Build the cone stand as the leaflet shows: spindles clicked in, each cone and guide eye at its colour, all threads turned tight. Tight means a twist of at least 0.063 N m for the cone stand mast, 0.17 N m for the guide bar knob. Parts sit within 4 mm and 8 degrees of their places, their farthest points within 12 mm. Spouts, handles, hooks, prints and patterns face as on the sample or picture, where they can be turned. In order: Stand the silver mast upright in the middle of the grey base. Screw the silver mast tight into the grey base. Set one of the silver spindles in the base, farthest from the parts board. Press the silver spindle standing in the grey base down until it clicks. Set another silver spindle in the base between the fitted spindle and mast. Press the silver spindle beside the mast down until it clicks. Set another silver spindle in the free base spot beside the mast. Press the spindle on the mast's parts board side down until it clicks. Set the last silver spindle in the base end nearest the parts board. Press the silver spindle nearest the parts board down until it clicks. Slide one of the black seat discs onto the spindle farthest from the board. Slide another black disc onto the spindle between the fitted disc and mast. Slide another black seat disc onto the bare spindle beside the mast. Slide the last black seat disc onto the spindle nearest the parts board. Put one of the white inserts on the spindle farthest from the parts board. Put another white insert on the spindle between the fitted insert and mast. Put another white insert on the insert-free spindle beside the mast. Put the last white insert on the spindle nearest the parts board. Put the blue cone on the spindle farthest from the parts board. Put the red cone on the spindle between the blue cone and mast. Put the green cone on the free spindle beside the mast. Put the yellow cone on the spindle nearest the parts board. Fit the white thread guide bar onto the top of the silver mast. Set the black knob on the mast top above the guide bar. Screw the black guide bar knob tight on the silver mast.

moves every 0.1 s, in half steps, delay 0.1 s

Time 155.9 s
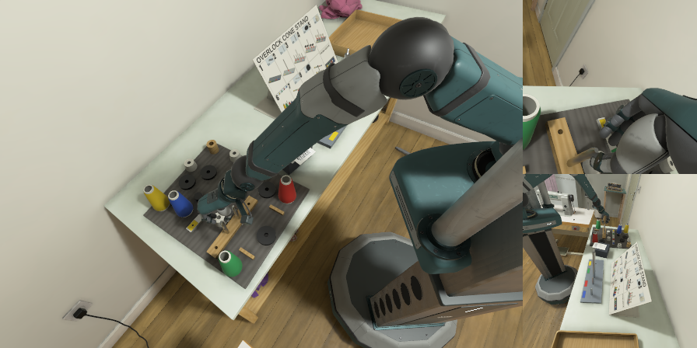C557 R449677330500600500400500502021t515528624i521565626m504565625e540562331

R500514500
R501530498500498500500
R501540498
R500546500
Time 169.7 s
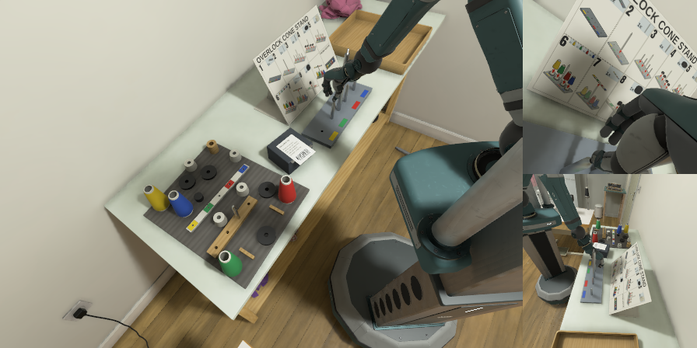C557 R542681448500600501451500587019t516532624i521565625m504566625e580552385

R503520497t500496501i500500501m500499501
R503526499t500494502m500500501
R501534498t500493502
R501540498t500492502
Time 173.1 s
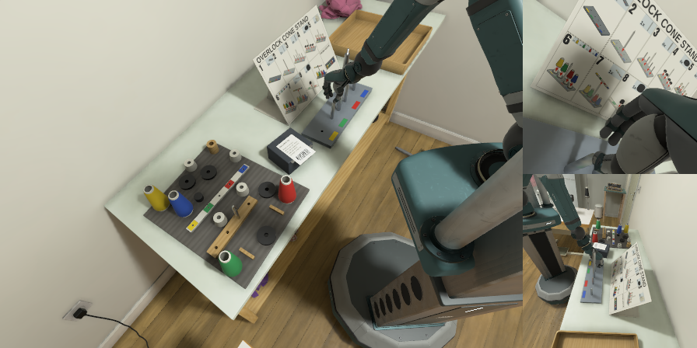C557 R542682447500600500451500587019t514530622i521565626m504565625e579554387

Rt501493503
R504512495
Rt501497500
R500512500
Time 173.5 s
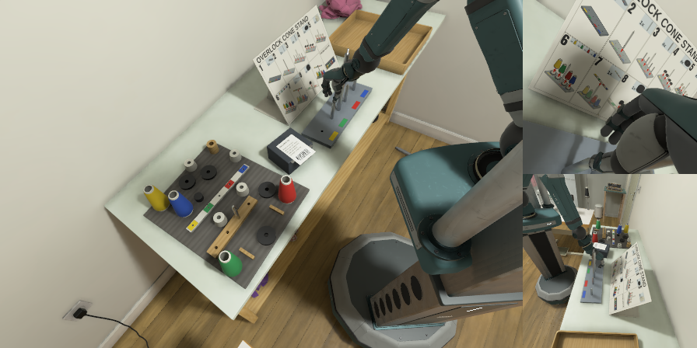C557 R541681448501600499451501587025t515527626i521568626m504567625e580553386

R501510498
R501508498t501497500
R501506498t501497500
R501500498t500501500i500497500m500498500
R501490498t500501500
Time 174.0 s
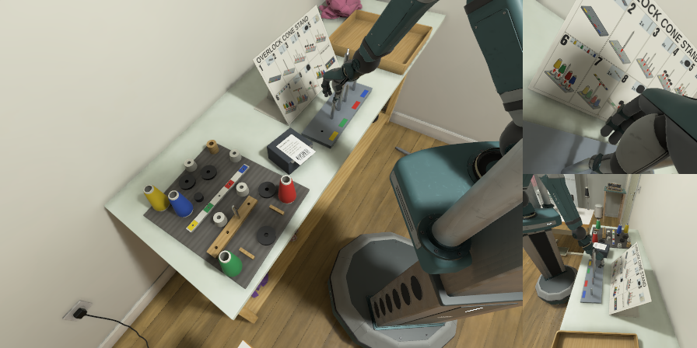C557 R541682448501600499451501587026t515526625i521568626m504567625e580553386

R501486498502500501500t500502500
R500494500
R499506502502500501500
R499514502
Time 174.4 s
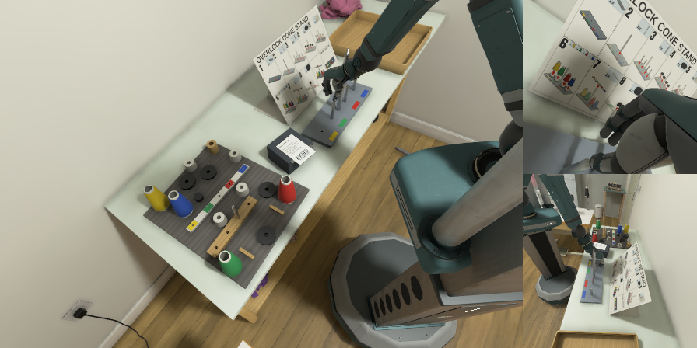C557 R541680448501600500451500587022t515528625i521565626m504565625e580552385

R501516498
R501518496
R503526497t500501500
R503532497
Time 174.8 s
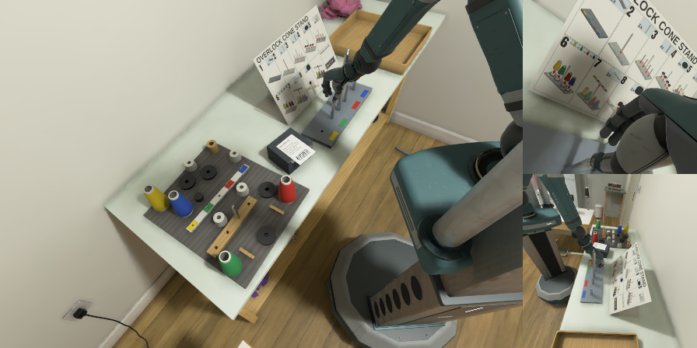C557 R541681448500600500451500587021t515529625i521565626m504565625e580553386

R503540499
R503546499t501499500
R503554499
R502560501t501498501
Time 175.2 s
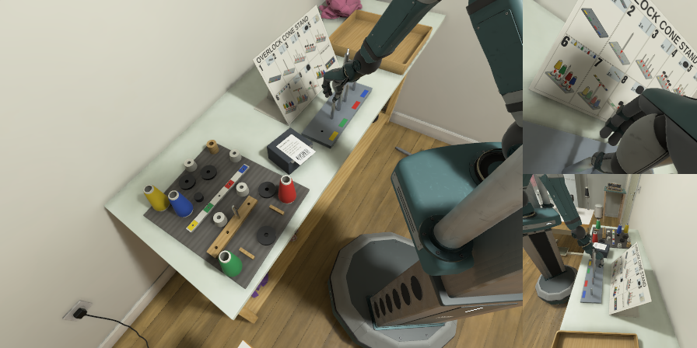C557 R541681447500600500451500587020t515530623i521565626m504565625e580553386

R502566501502500501500t501497502
R501570503t502498503
R495508509498500499500t502494504i500503500m500502500
Rt502493504
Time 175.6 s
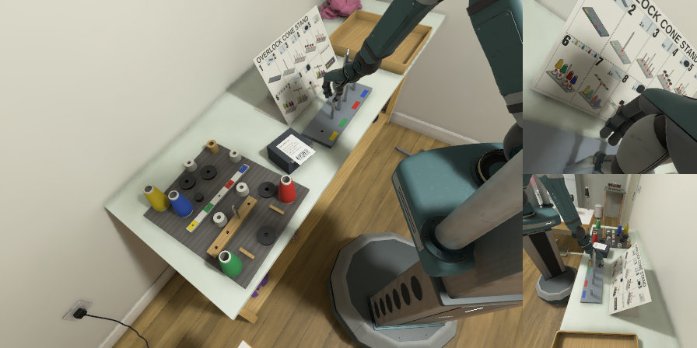C557 R541682447500600500451500587019t514531622i521565626m504565625e579554387

hold
hold
hold
R502510501
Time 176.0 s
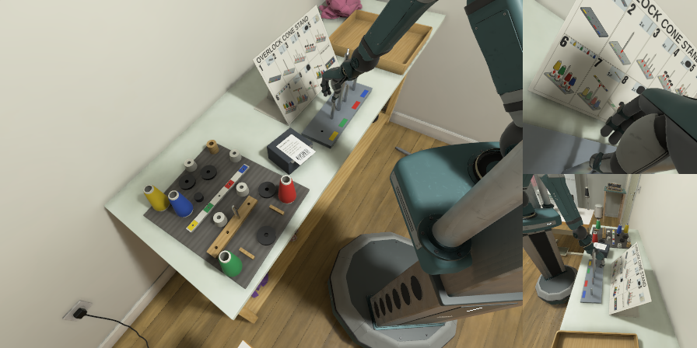C557 R541681449501600498451502587024t516528625i521568626m504567625e580553386

R503510499t500496500
R503508499t500499500i500498500m500498500
R503502497502500501500t500501500i500497500
R506492496t499501500
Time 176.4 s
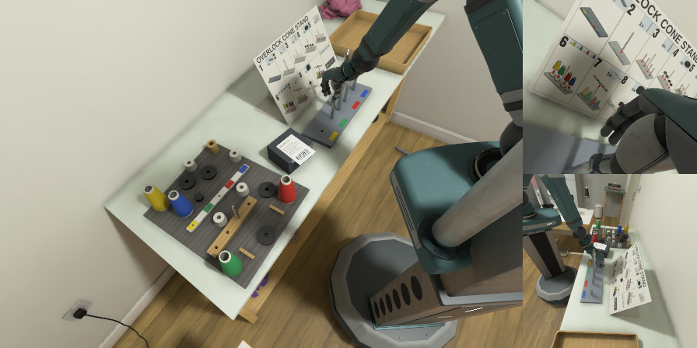C557 R541681449501600499451502587024t516527624i521567626m504566625e580553386

R506492496504500501500
R505500498
R505510498
R503514499
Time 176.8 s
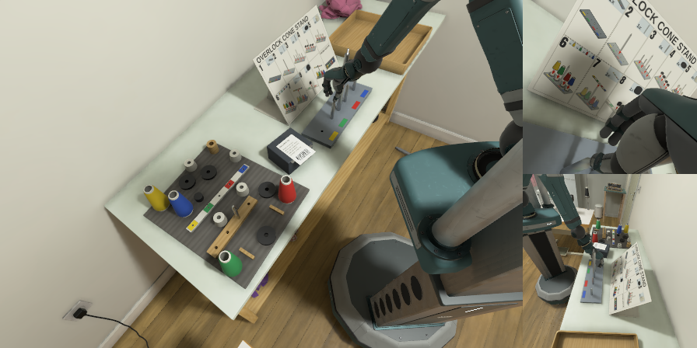C557 R542681448500600500451500587022t515528624i521565626m504565625e580552385

R501516498
R501522496
R501528496
R501536498t501499501
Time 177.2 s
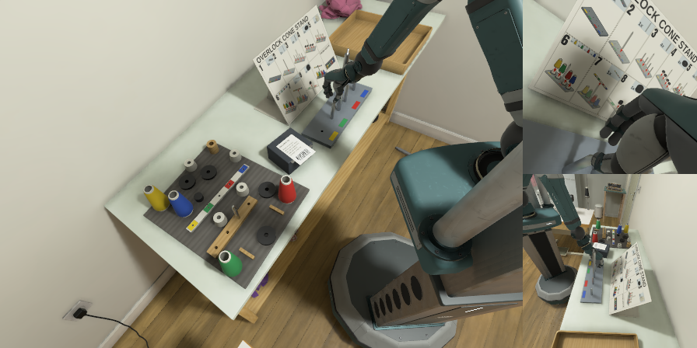C557 R542682447500600501451499587020t514530624i521565626m504565625e580553386

R500542500
R500550500
R500556500t502497502
R500564500
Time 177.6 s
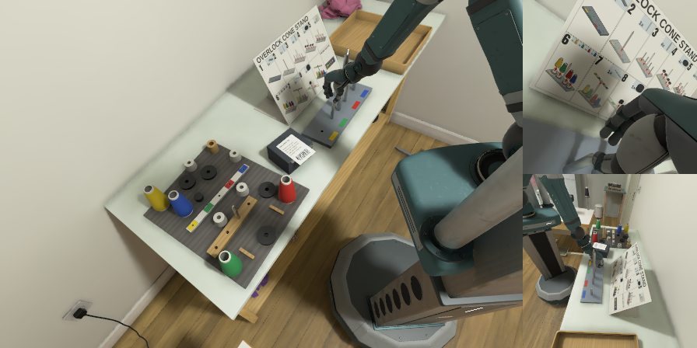C557 R542682447500600500452500587019t514531623i521565626m504565625e580553387

R499570502
R495506509498500499500t502493504i500502500m500502500
R495506509t502491505
Rt502491503
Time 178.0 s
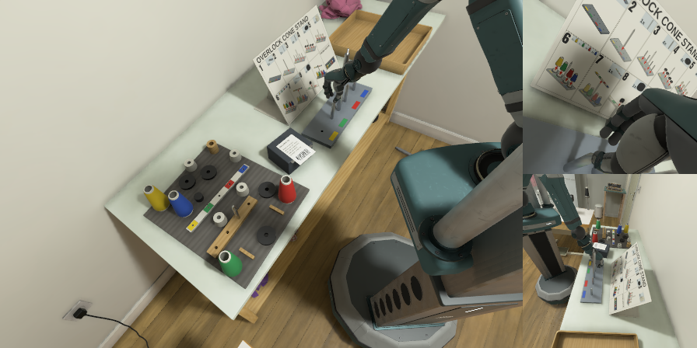C557 R542682448501600498452502588023t515527625i521566626m504566625e580553386

Rt501498501
hold
R500508500t500498500i500498500m500498500
R501498498502500501500t501499500
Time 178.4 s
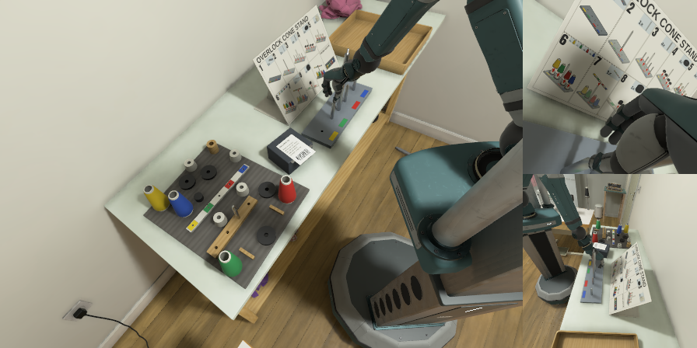C557 R542681448501600499452501588025t515526626i521567626m504567625e580553386

R499494497
R496498499504500501500t501500500
R496506499t499502499
R498514499502500501500
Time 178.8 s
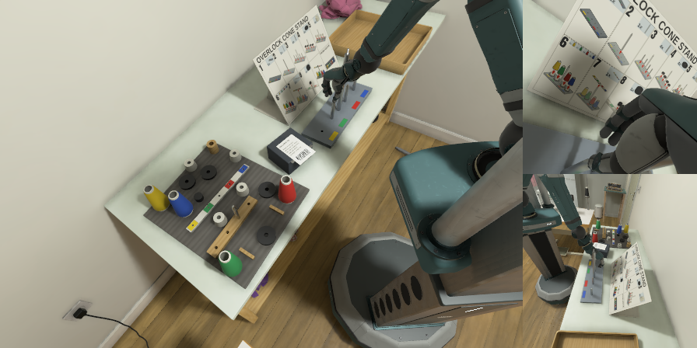C557 R541681448500600501451499587023t516526625i521565626m504565625e580552385

R501518498t499502499
R501524498t499503499
R503530499
R503538499t500503500
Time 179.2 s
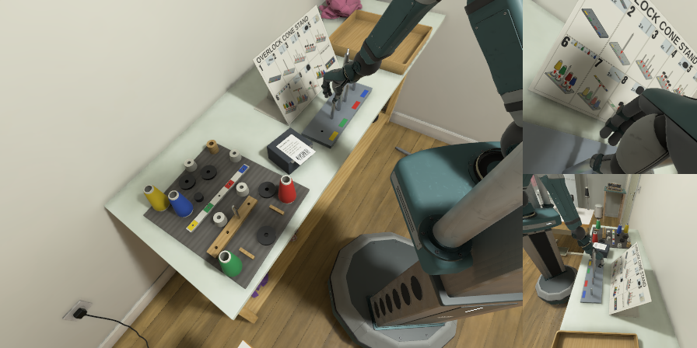C557 R541682448500600501451499587022t515527624i521565626m504565625e580553386

R500544500
R500552500
R499560502
R499566502t500501502
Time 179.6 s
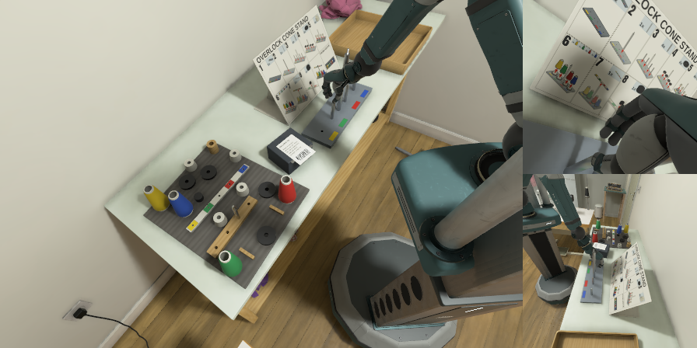C557 R541682447500600501451499587020t515529623i521565626m504565625e579554387

R499574502
R495508509498500499500t500498503i500503500m500502500
Rt500497504
Rt500494503
